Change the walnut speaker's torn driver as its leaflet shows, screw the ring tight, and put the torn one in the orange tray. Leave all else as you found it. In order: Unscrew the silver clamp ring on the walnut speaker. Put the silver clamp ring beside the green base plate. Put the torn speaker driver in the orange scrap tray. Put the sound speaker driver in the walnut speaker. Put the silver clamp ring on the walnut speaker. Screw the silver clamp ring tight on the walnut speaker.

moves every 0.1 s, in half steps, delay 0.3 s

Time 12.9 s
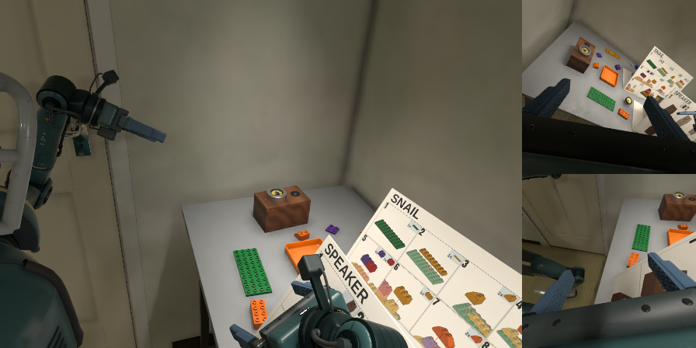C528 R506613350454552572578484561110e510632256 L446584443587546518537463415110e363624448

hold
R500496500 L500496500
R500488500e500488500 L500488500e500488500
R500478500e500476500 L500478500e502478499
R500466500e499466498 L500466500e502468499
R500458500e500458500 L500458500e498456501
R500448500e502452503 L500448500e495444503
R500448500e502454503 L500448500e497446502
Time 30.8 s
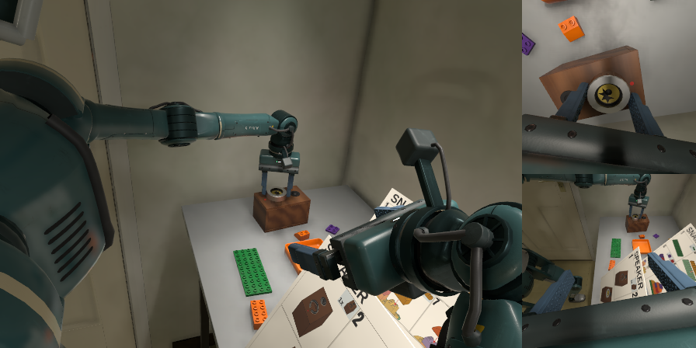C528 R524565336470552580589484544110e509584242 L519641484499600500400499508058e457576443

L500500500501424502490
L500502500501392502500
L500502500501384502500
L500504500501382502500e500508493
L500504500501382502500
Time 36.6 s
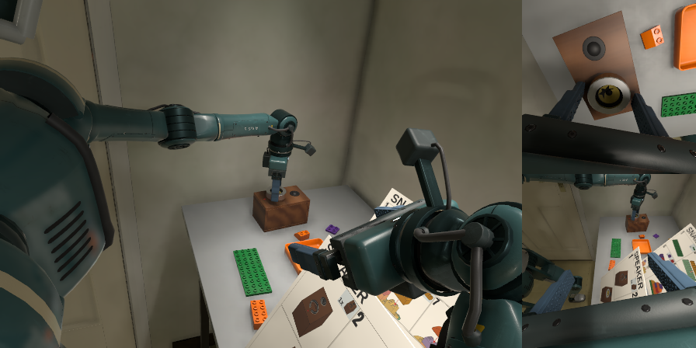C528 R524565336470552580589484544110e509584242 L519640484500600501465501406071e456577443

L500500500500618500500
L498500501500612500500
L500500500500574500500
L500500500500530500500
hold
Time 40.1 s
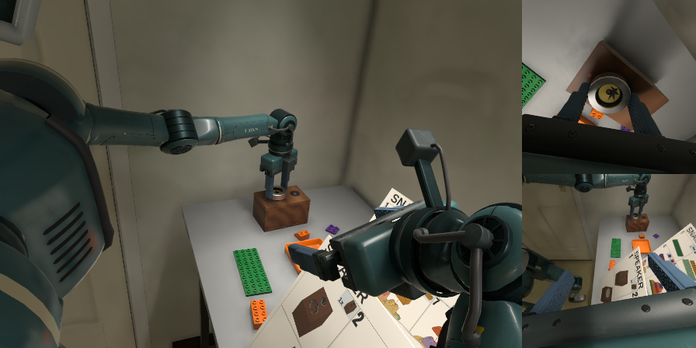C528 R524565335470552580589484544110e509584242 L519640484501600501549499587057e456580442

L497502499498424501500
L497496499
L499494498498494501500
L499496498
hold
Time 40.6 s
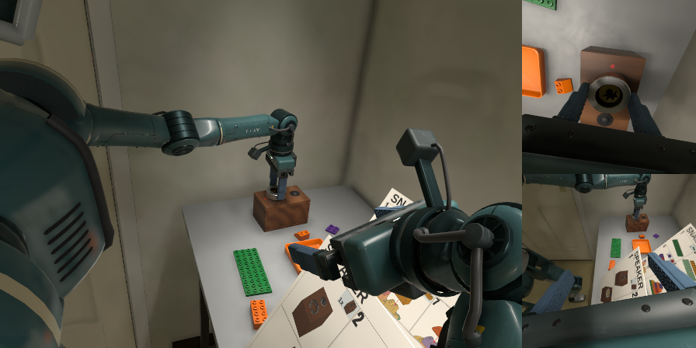C528 R524565336470552580589484544110e509584242 L519639485501600501466500594057e456580442

hold
L499488498500502500500
L496476498
L487466492500508500500
L474464484500518500500
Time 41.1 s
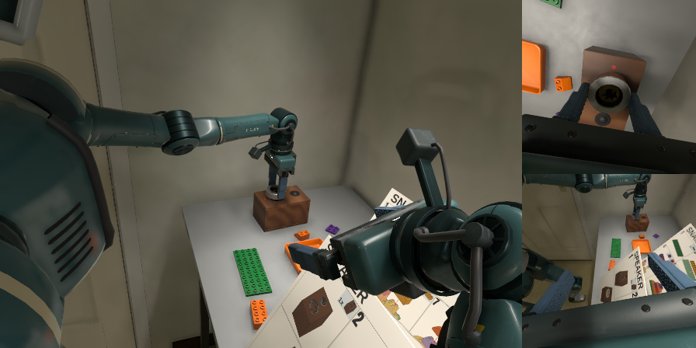C528 R524565336470552580589484544110e509584242 L518638484500600500466500594057e456580442

L454464469500530500500e429540527
L438468455498538501500
L425478447497546499500
L420492444498552501500
L424516446498554501500
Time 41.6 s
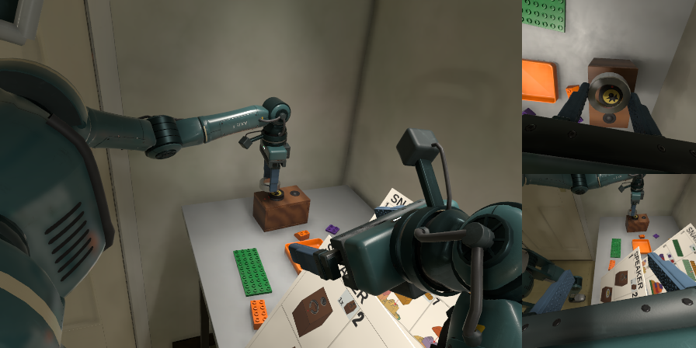C528 R524565336470552580589484544110e509584242 L509629478500600501485499599057e441587448

L432538450498552501500
L439562457498552501500
L448578463498552501500
L457588469498550501500
L463586475497544499500
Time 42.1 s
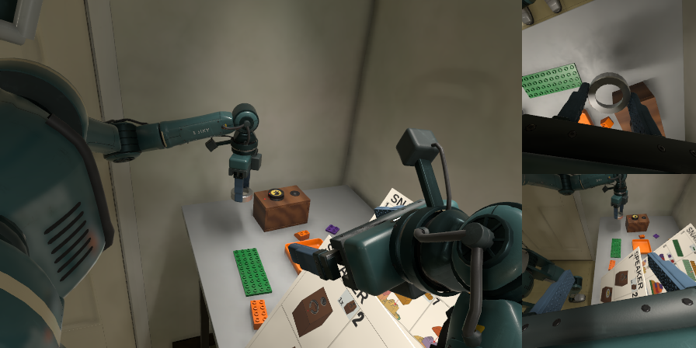C528 R524565336470552580589484544110e509584242 L491635464500600501532499595057e417593452

L472578480499532498500
L481568486500522500500
L490552492500512500500
L496538498
L498524501
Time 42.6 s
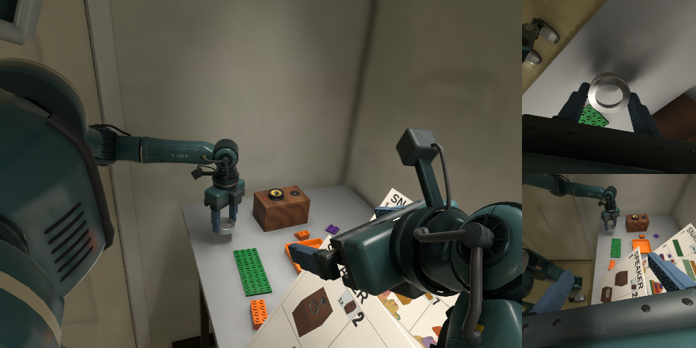C528 R524565336470552580589484544110e509584242 L482657458500600500563500578057e407596451

L500514500
hold
hold
hold
L500500500
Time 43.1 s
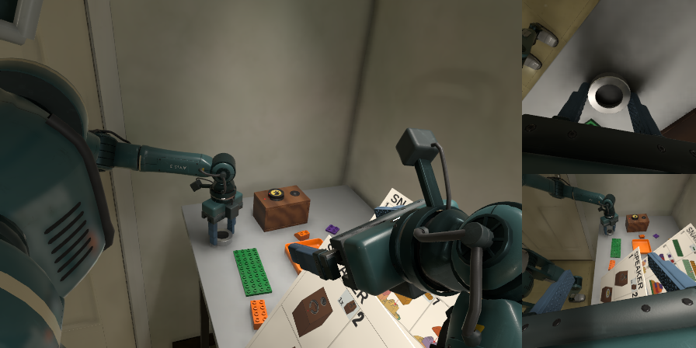C528 R524565336470552580589484544110e509584242 L481663458500600500564500577057e407598449

L500504500
L500506500
L500500500
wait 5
L500500500500500500513
hold
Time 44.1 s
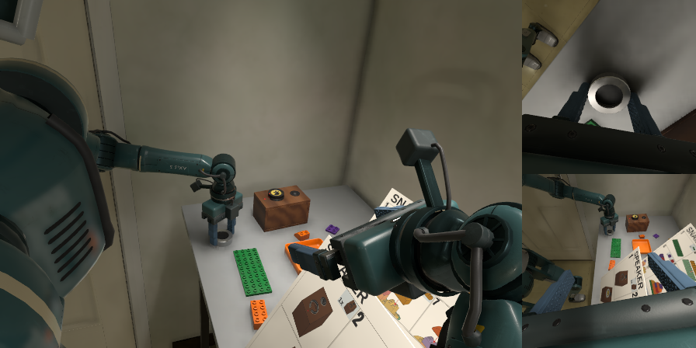C528 R524565336470552580589484544110e509584242 L481663458500600500564500577057e407598449

hold
hold
hold
L501492502
L501478502500502500500
L506462505503510498500
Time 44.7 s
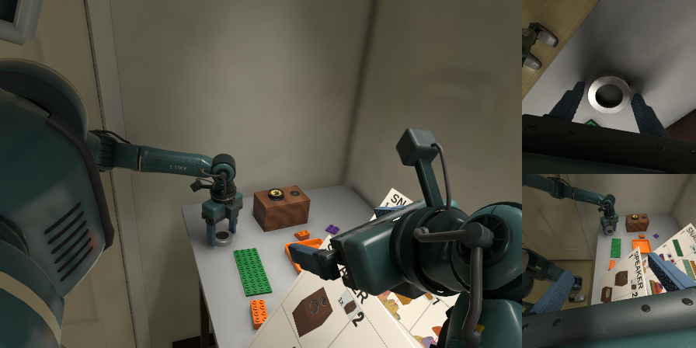C528 R524565336470552580589484544110e509584242 L481663458500600500564500577070e407598449

L514454510507520495500
L524450517510534493500
L533450523515546490500
L542450529520558486500
L547452533525568487497
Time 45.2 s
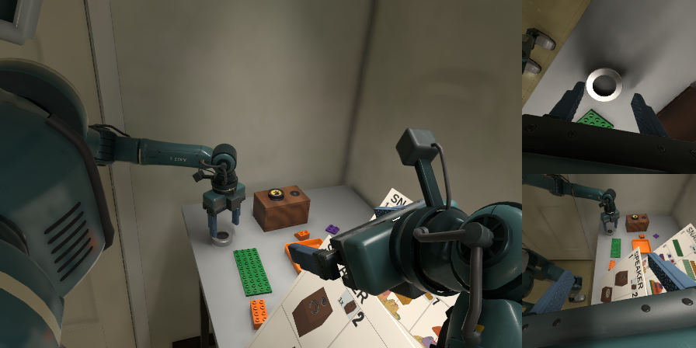C528 R524565336470552580589484544110e509584242 L484654460503600504574495567070e407594452

L551454535529570490500
L553456539532570490500
L554458540534568493500
L556462539537568497500
L559466540540568499500
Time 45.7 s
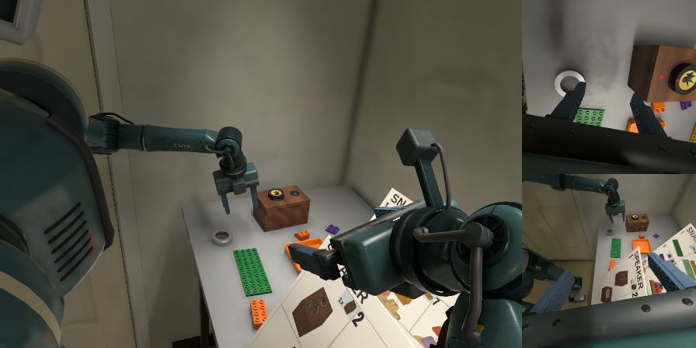C528 R524565336470552580589484544110e509584242 L497641468521596520597477510067e410588455

L560472541542566500500
L559478540543560502500
L555482537541554503500
L546486531534544503500
L534490525527532503500
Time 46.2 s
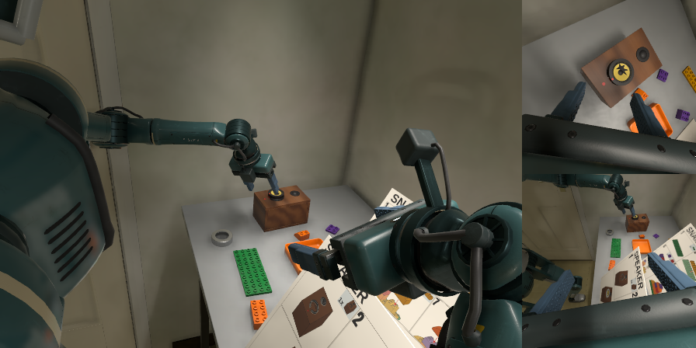C528 R524565336470552580589484544110e509584242 L512633479538585536583485447067e416586456

L520494515518520502500
hold
L501498502502502499500
L500500500
hold
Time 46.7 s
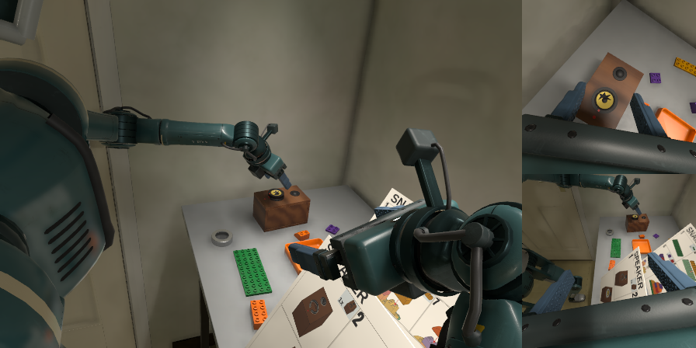C528 R524565336470552580589484544110e509584242 L520630485546578542567501425067e419585456

L499508498
L497520499499500498500
L497530499
L497534499
L499532498
L499526498
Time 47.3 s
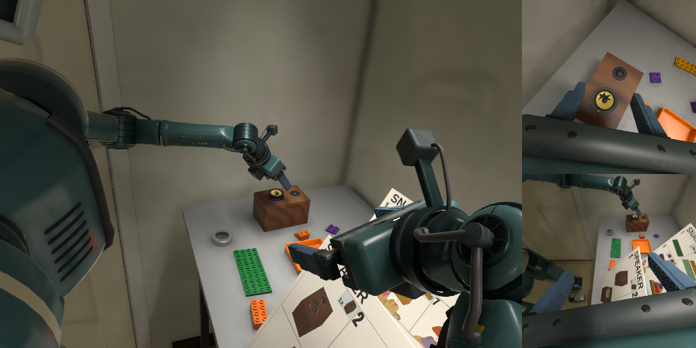C528 R524565335470552580589484544110e509584242 L519633484547578542567500425067e419587455

L499516498
hold
hold
L500500500500500500460
L500500500500500500460
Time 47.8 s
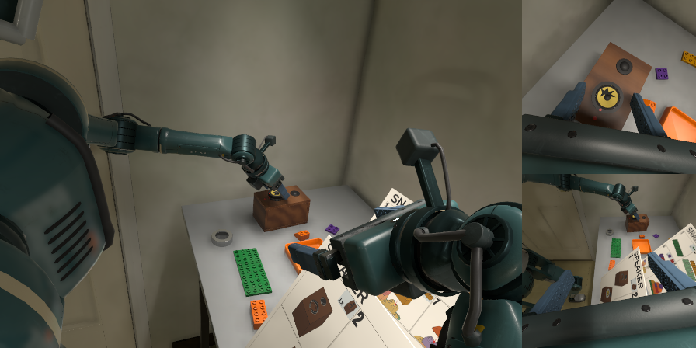C528 R524565336470552580589484544110e509584242 L519639484547578542567500425067e419589454

L500500500500500500460
L500500500500500500460
L500500500500500500460
L500500500500500500490
L500500500500500500490
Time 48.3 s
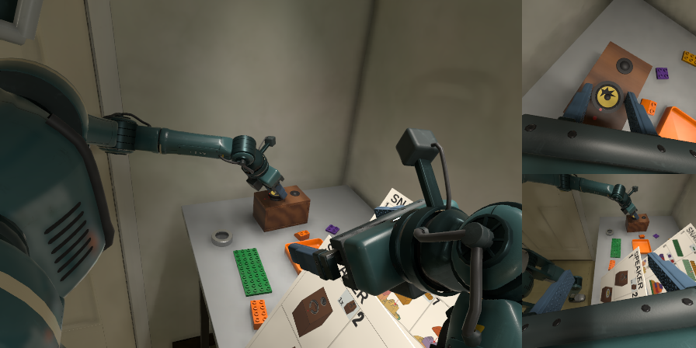C528 R524565336470552580589484544110e509584242 L519639484547578542567500425046e419589454

L500500500500500500490
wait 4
L500488500
L500474500
L502462499
L504456495
L510460483498504501500
L517466469498506501500
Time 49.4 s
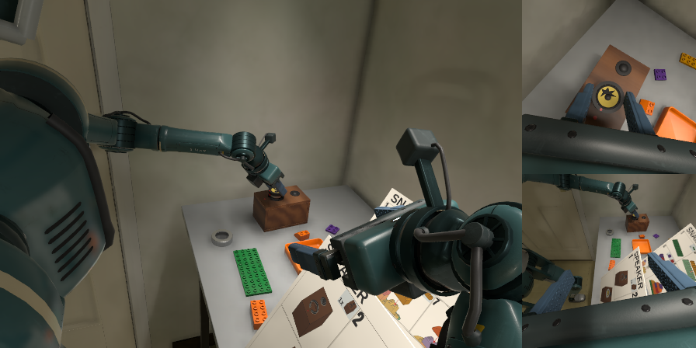C528 R524565336470552580589484544110e509584242 L519635484547578542567500425046e418587455

L529480446500510500500
L540494424500516500500
L547510409500520500500
L549524405500520500500
L546538405500520500500
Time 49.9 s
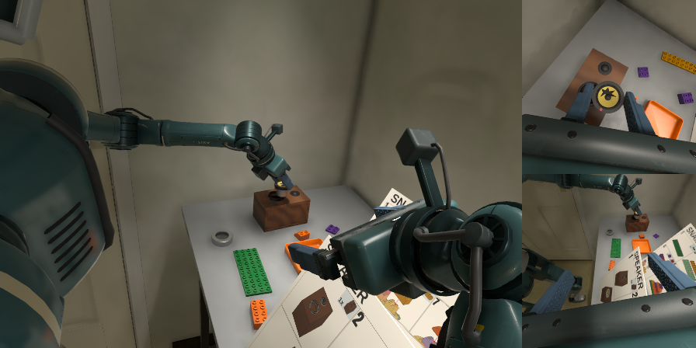C528 R524565336470552580589484544110e509584242 L525628473550578538561500420046e422587454

L544546409499520498500
L540552417499520498500
L535552427500518500500
L528542442500514500500
L519532458500510500500
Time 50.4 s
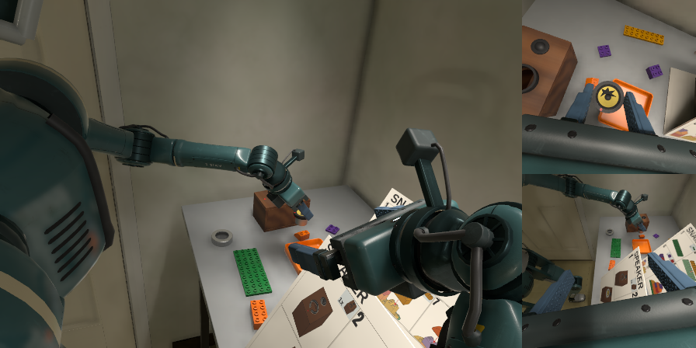C528 R524565336470552580589484544110e509584242 L537638449556578528545500411046e432595447

L510516479
hold
L500500500
hold
hold
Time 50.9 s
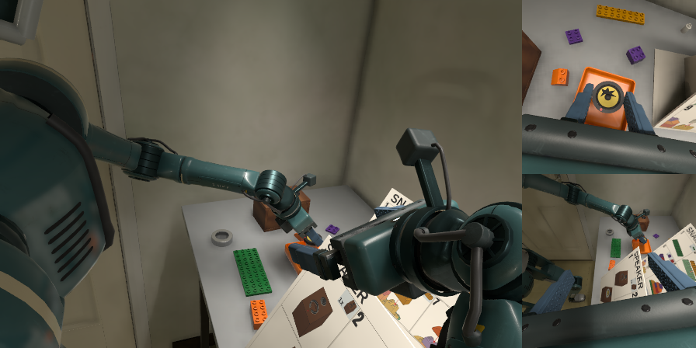C528 R524565336470552580589484544110e509584242 L541645440558578524538500408046e436599443

L500510500
L500522500
L500534500
L500534500
L497530499502500499500
L497522499
L500516500
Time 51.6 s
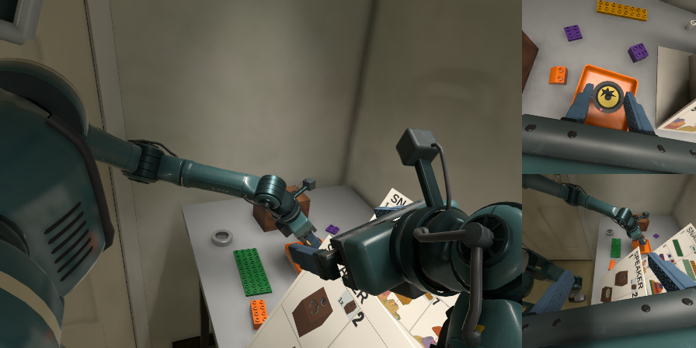C528 R524565336470552580589484544110e509584242 L542650440558578524538500408046e436601441

L501510502
L500506500
hold
hold
L499504498498500501524
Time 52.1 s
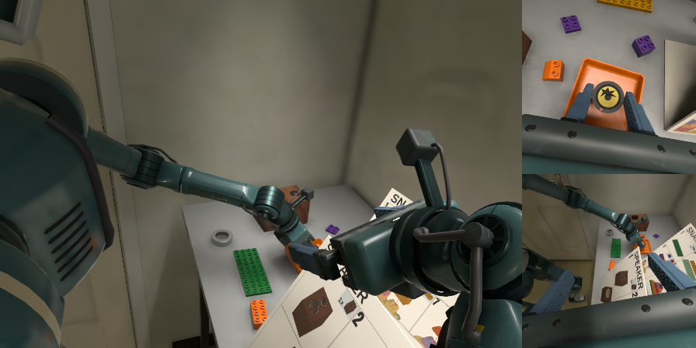C528 R524565336470552580589484544110e509584242 L542655440559577524538500408046e436602440

hold
L500502500
hold
hold
hold
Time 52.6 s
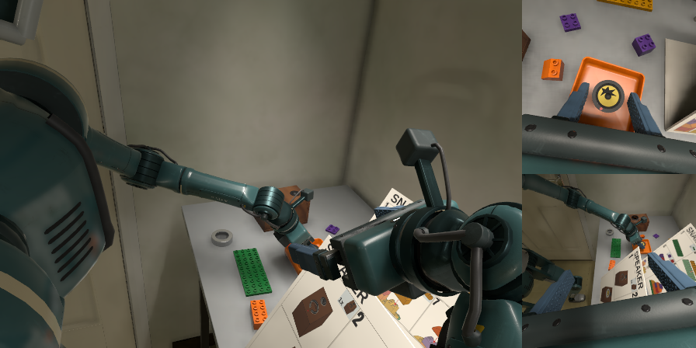C528 R524565336470552580589484544110e509584242 L541655440558578524538500408067e436602440

L500492500
L499478498
L497464492494496502500
L495456482486488505500e508484512
L490452468477478509500
L485452454466468514500
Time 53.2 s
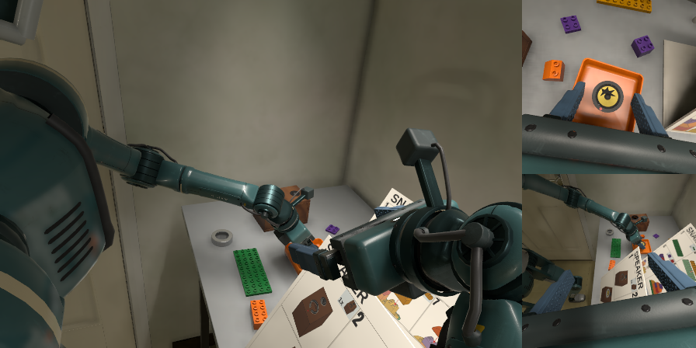C528 R524565336470552580589484544110e509584242 L541652440558578524538499408070e436601441

L482458439459460518500
L478468430456454521500
L475480422457450525497
L475492418459448528500
L475506418462446529500
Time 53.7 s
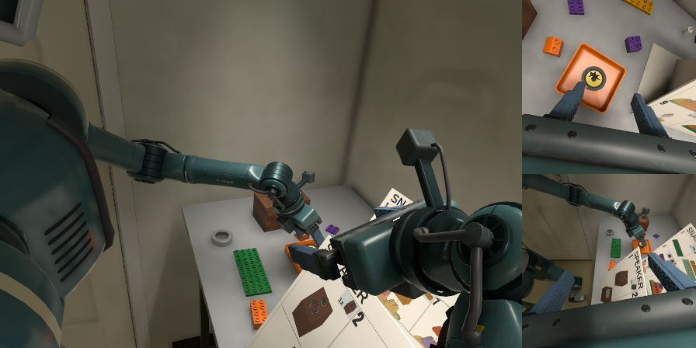C528 R524565336470552580589484544110e509584242 L537641428544589514562481424070e442600439

L473518422467446530500
L473528426471446532500
L478534433476450531500
L481534445480458528500
L486528459486468522500
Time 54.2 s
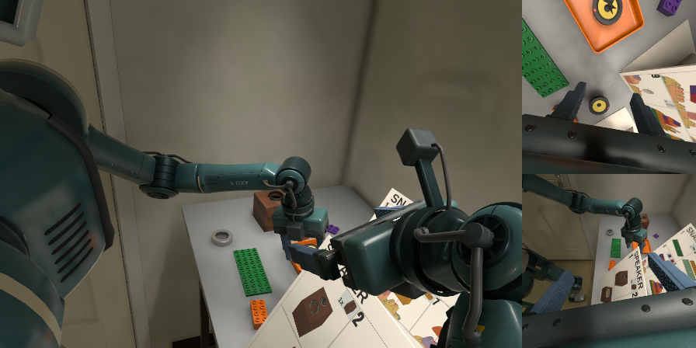C528 R524565336470552580589484544110e509584242 L530641408517598496594482470067e450604427

L490518475490480514500
L495508489
Le501494504
L500500500500500500500
hold
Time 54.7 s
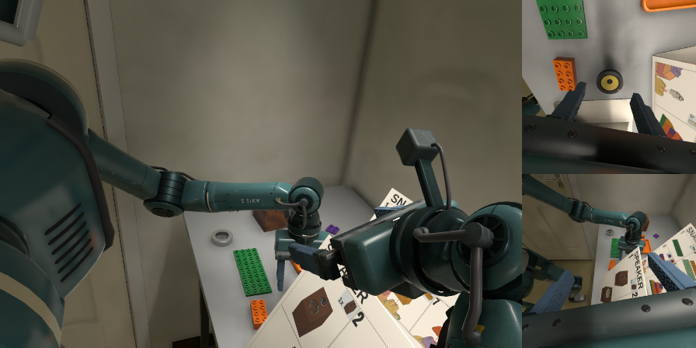C528 R524565336470552580589484544110e509584242 L527648397501599484600499501067e454607420

hold
L503512501
L504524499
L504534499
L504536499
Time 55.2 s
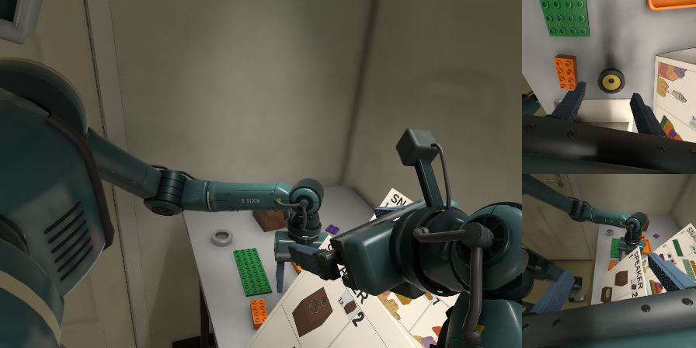C528 R524565336470552580589484544110e509584242 L527648396501599484600499501067e454606421

L500530500
L500522500
hold
L500504500
hold
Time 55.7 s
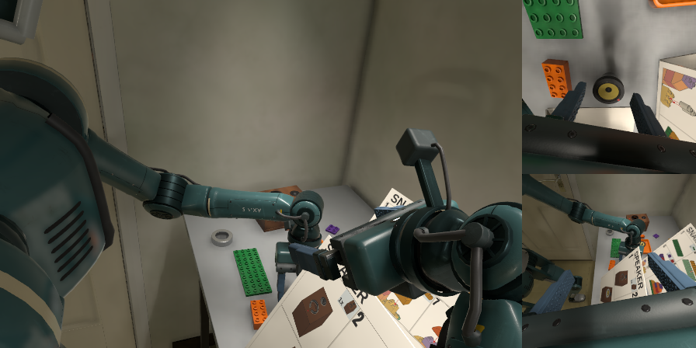C528 R524565336470552580589484544110e509584242 L528656396501599484600500501067e453608419

L500500500501500502460
L500498500501500502460
L500498500500500500460
L500500500499500498460
L500500500500500500460
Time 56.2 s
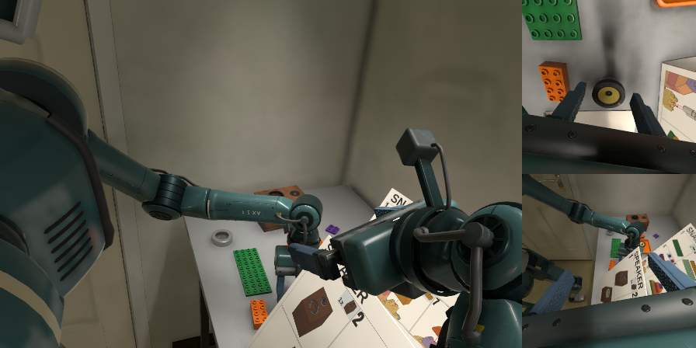C528 R524565336470552580589484544110e509584242 L528657396500599485600500501058e454608419

L500500500500500500490
L500500500500500500490
L500500500500500500490
hold
hold
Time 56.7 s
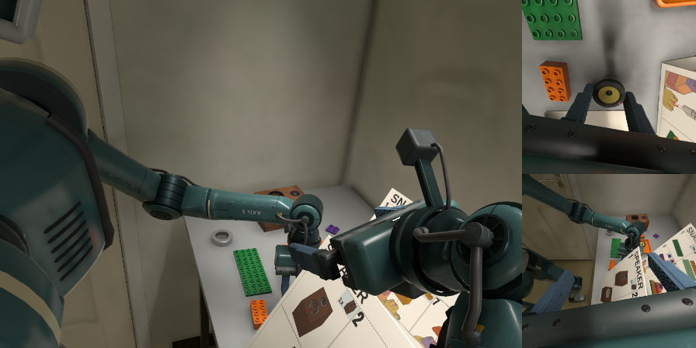C528 R524565336470552580589484544110e509584242 L528657396500599485600500501046e453608419

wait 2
L501486502
L501468502500502500500
L502454513501510497500
L498448528502522499500
L495446552503538498500
L494446572505556497500
L494450589504570495500
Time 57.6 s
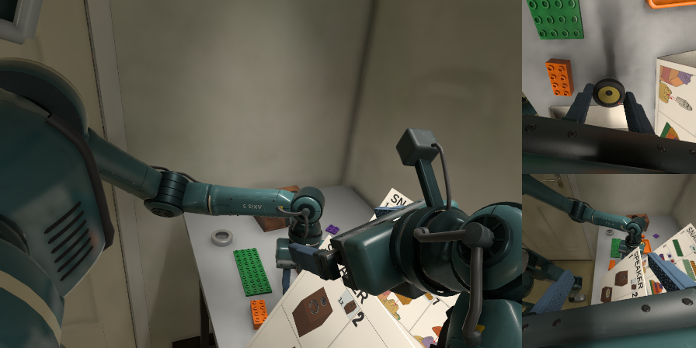C528 R524565335470552580589484544110e509584242 L528650398500599485600499496046e454605422

L492454601507578495500
L491460606507582495500e493456546
L490462609505582497500e495456542
L491466611504582499500e494454538
L490470612506584501500
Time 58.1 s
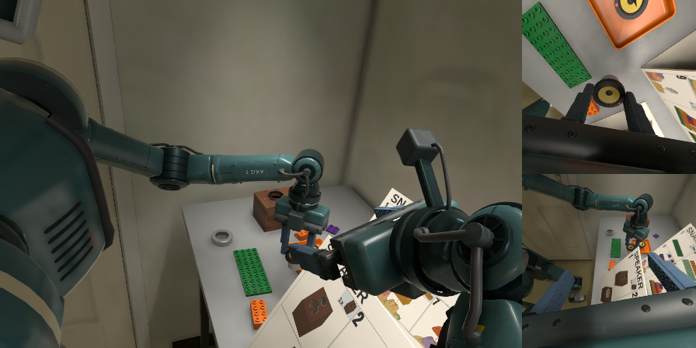C528 R524565336470552580589484544110e509584242 L526637420496600492581498442046e454593435

L490476612504584502500
L490480612502582503500
L491486613501584504500
L491490613501584504500
L491494606502578506500
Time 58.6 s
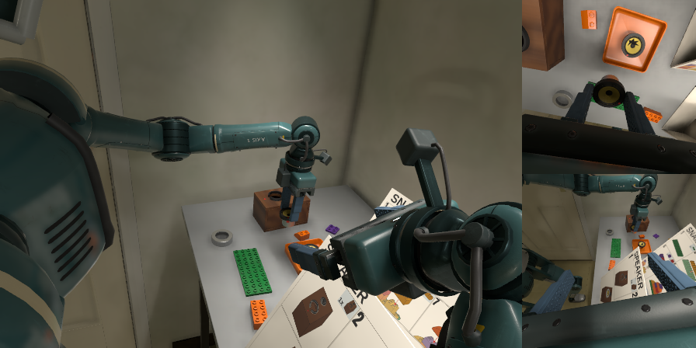C528 R524565336470552580589484544110e509584242 L523629449492600500520501402046e453581444

L492498598502572506500
L495500577502558506500
L495500557501542504500
L498498528501524502500
hold
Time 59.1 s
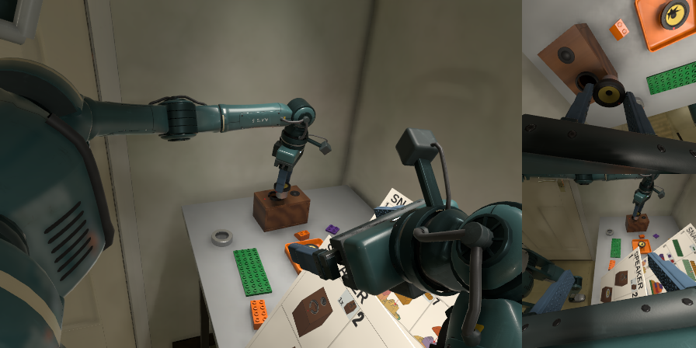C528 R524565336470552580589484544110e509584242 L521627477488599507452501412046e459571443

hold
hold
L498514504498496501500
L496526508498492501500
L495534506
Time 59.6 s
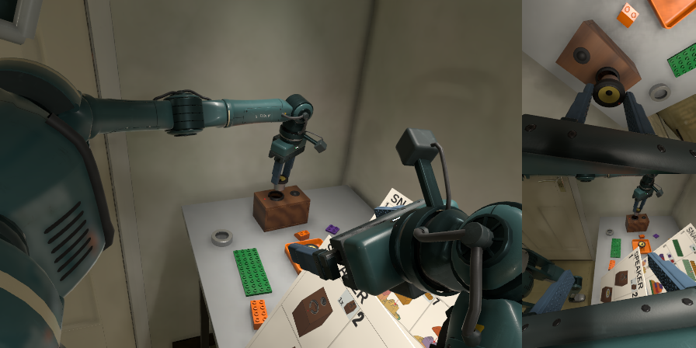C528 R524565336470552580589484544110e509584242 L520627482488599509440500420046e460570442

L495538503500496500500
L498536501
L500530500
L502522499
L499518498
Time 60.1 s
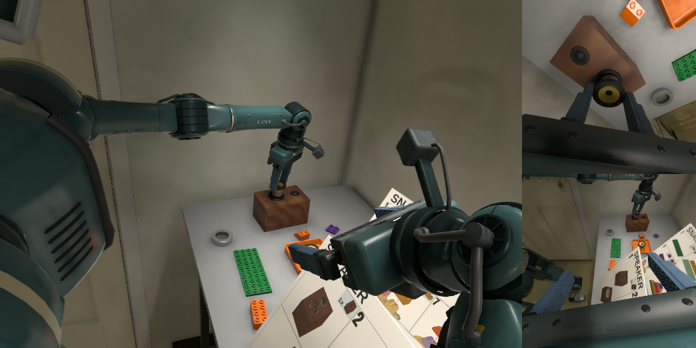C528 R524565336470552580589484544110e509584242 L519635484487599508444499417046e465570437

L499514496500500500500
L499512496
hold
hold
hold
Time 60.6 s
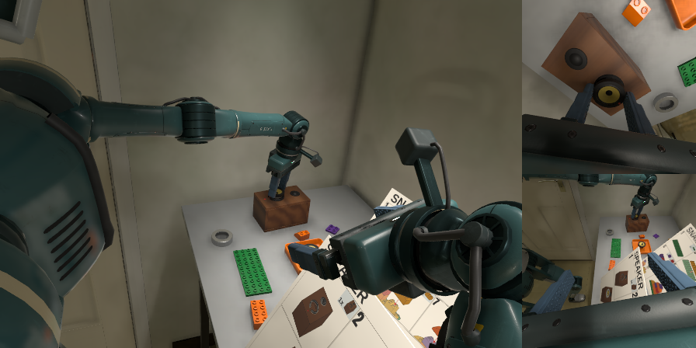C528 R523565335470552580589484544110e509584242 L519639484487599509444500417046e468571434

L501506497
L500502500
L501500502496502498500e485506513
L499498503495506493500e465518537
L497500502497506495500
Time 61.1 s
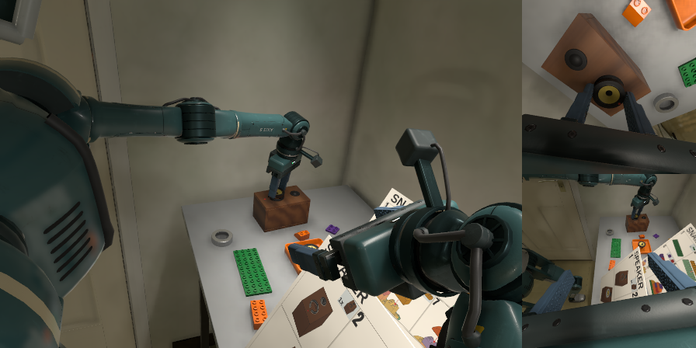C528 R524565335470552580589484544110e509584242 L519639484487599509444500417046e468570434

L497502502498502497500
L499506498499502498500
L500506500
L498508501
L500506500
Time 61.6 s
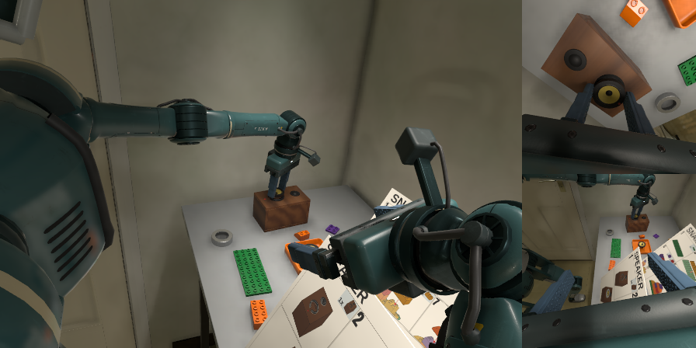C528 R524565336470552580589484544110e509584242 L519640484491599506441499419046e462573439

hold
hold
L501500502
hold
L500502500
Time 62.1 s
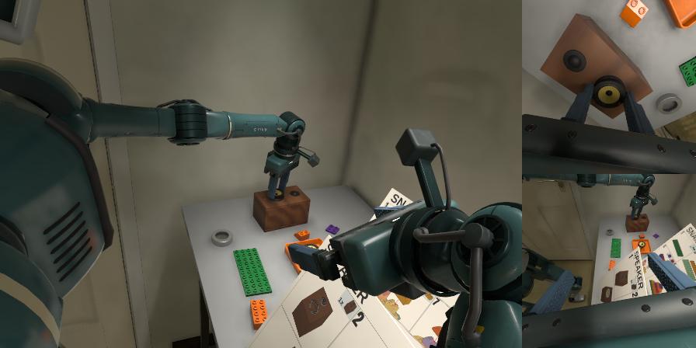C528 R523565335470552580589484544110e509584242 L519640484491599506441500419046e463573438

hold
L500500500
hold
hold
hold
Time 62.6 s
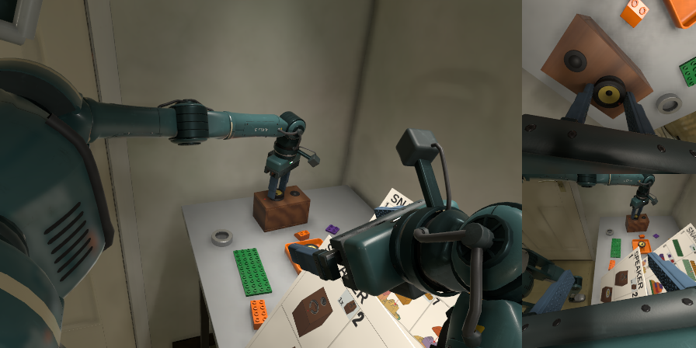C528 R524565335470552580589484544110e509584242 L519640484491599506441500419046e463573438

L500500500500500500524
hold
hold
hold
hold
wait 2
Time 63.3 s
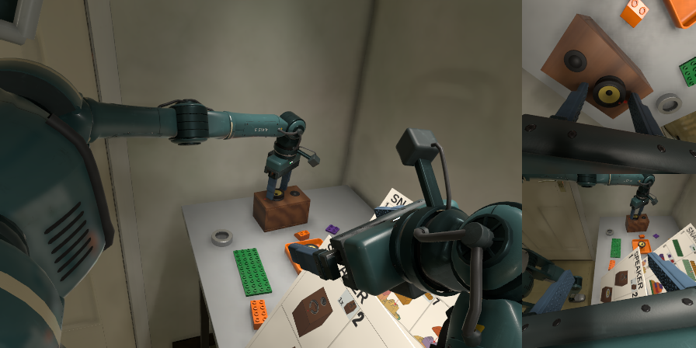C528 R524565336470552580589484544110e509584242 L519640484491599506441500419069e463573438

L500494500500498500500
L499482498
L492474496502486499500
L484472491502472499500
L474478484502452496500
L467486477504432495500
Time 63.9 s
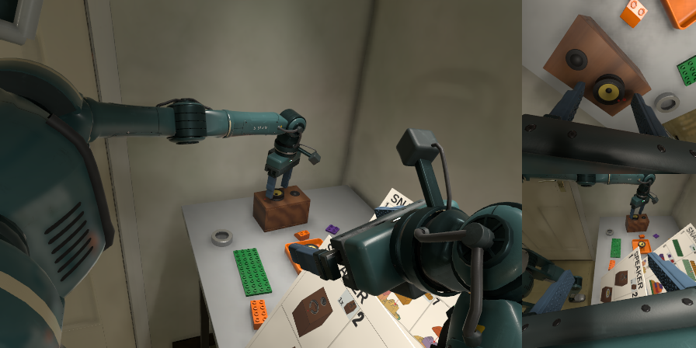C528 R524565335470552580589484544110e509584242 L518637484491599506444500417070e459574442

L459498472505416494500
L457504469504406492500
L457510469504402492500
L457514469504400495500
L457520469504402495500
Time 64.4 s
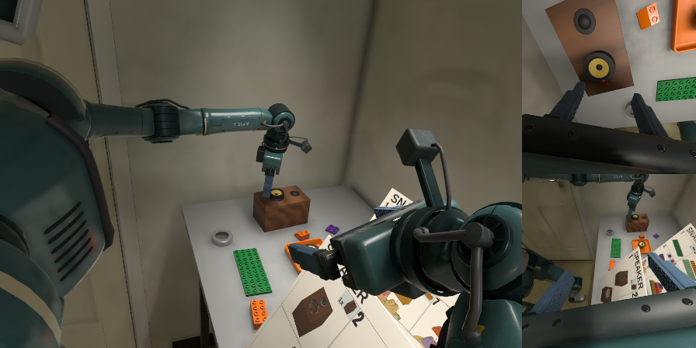C528 R524565336470552580589484544110e509584242 L509634478493600505504505400070e441579451

L458524471504402495500e446528506
L458526471504400495500
L458526471502400496500
L461528471501402494500
L462532473501402494500
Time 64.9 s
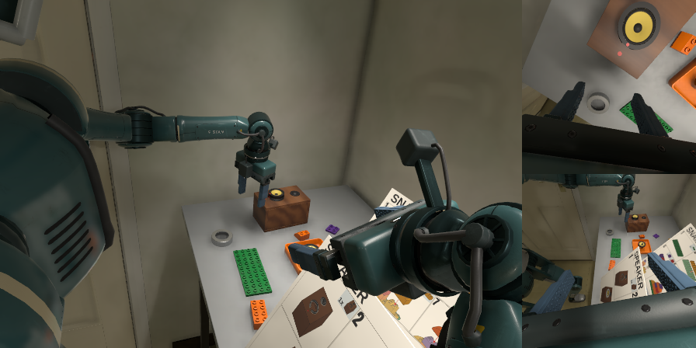C528 R524565336470552580589484544110e509584242 L498640470495600503581506441070e426586454

L463534475501402497500
L463536475499402498500
L466536475501406497500
L468534478501410497500
L475526481499426498500
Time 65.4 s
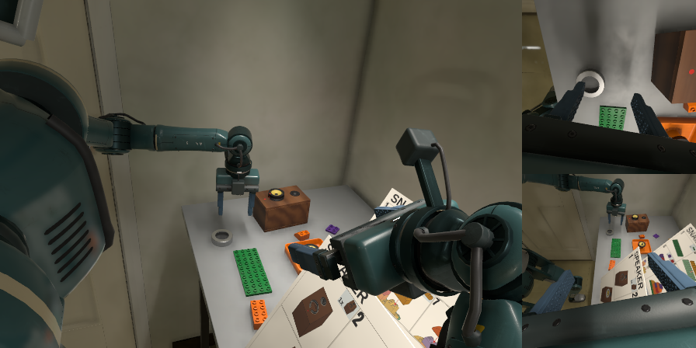C528 R524565336470552580589484544110e509584242 L488648462498600501596502526070e414590454

L480520485499444498500e479514490
L487514492500466500500
L495506496498486501500
hold
L500500500500500500500
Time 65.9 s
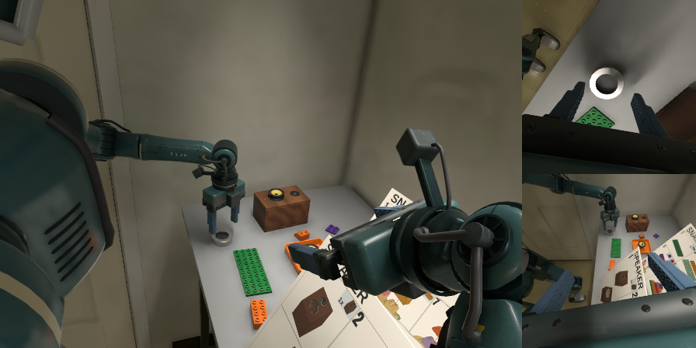C528 R524565336470552580589484544110e509584242 L481655458500600500565500576070e407593452

hold
hold
L500506500
L500518500
L499530498
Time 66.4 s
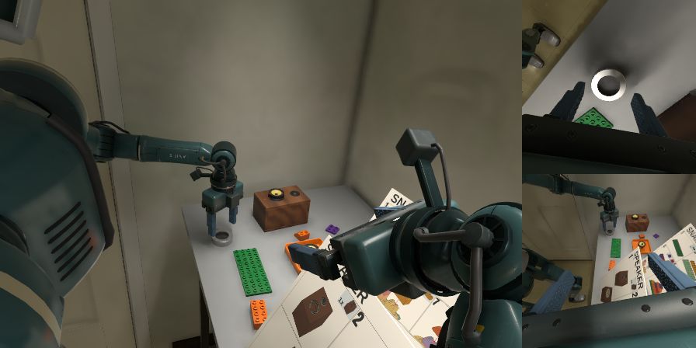C528 R524565336470552580589484544110e509584242 L481655458500600500564500577070e407593452

L497536499
L499532498502500499500
L500524500
L500514500
hold
